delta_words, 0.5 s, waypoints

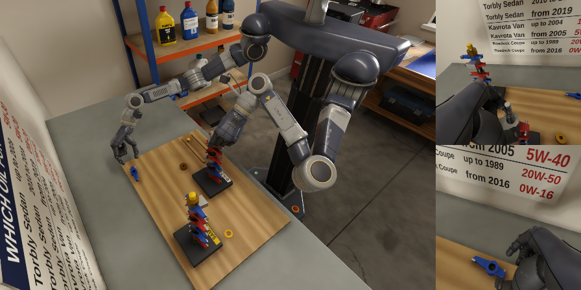R -355 733 628, 29 88 -37, -79 0 -61, 24, tips 15 19 124, 15 74 125, 6 43 74, -10 40 66, -22 40 59. L -9 559 562, -43 89 18, 38 0 92, 12, tips 16 -29 124, 16 -66 125, 7 -45 63, -10 -43 56, -22 -42 50. Base. Camera 808, 1 72 70, 100 -1 0

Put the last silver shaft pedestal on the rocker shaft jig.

R right 0 open 1t500500500i500500500m500501499l500500500 L right 1 up 1 tipaway 0 open 11t500510500i500491500m500501502r500501502l500501501 B500500500
